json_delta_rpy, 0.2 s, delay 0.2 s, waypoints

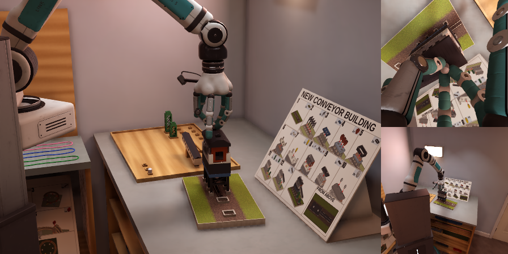R 389 -407 196, 0 -1 -100, 64 -77 1, 7, tips 0 -11 146, 98 -32 141, 7 10 146, -7 9 146, -90 -29 145. Base. Camera -912 -1141 661, 81 50 -30, 52 -85 -2

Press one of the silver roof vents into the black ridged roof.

{"arm": {"position": {"x": 0.1, "y": 0.3, "z": 2.6}, "rotation": {"roll": 0.3, "pitch": 0.3, "yaw": 0.0}, "grip": 0.00, "thumb": {"thumb_x": 0.0, "thumb_y": 14.6, "thumb_z": -9.2}, "index": {"index_x": 2.4, "index_y": -0.7, "index_z": -1.8}, "middle": {"middle_x": -7.2, "middle_y": -11.2, "middle_z": -7.4}, "ring": {"ring_x": 7.2, "ring_y": -10.0, "ring_z": -7.6}, "little": {"little_x": 0.2, "little_y": -0.1, "little_z": 0.1}}, "base": {"forward": 0.5, "left": 0.1, "turn_left": 0.0}}
